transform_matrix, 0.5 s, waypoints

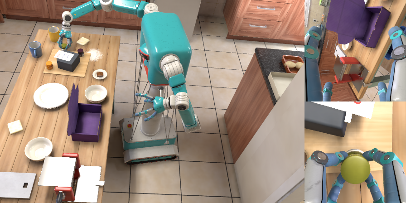R 645 -290 961, 20 36 -91, 56 -81 -20, 38, tips 0 -25 122, 25 0 122, 0 27 123, -27 0 122. L 233 507 1205, 83 -29 -47, -47 -82 -33, 126, tips 0 73 123, 73 0 123, 0 -73 123, -73 0 123. Base. Camera 469 1388 2329, -20 -62 -76, -98 19 11
right matrix: 0.806 0.556 0.203 0.645 0.466 -0.808 0.361 -0.290 0.365 -0.197 -0.910 0.961; gripper: 0.038; thumb: 0.000 -0.025 0.122; index: 0.025 0.000 0.122; middle: 0.000 0.027 0.123; ring: -0.027 0.000 0.122
left matrix: 0.291 -0.470 0.833 0.233 -0.493 -0.820 -0.290 0.507 0.820 -0.326 -0.471 1.205; gripper: 0.126; thumb: 0.000 0.073 0.123; index: 0.073 0.000 0.123; middle: 0.000 -0.073 0.123; ring: -0.073 0.000 0.123
base: 0.000 0.000 0.000

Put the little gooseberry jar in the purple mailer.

right matrix: 0.813 0.545 0.204 0.637 0.453 -0.813 0.365 -0.293 0.365 -0.205 -0.908 1.054; gripper: 0.024; thumb: 0.000 -0.016 0.118; index: 0.011 0.000 0.117; middle: 0.000 0.011 0.116; ring: -0.013 0.000 0.117
left matrix: 0.291 -0.470 0.834 0.233 -0.493 -0.820 -0.290 0.507 0.820 -0.327 -0.470 1.205
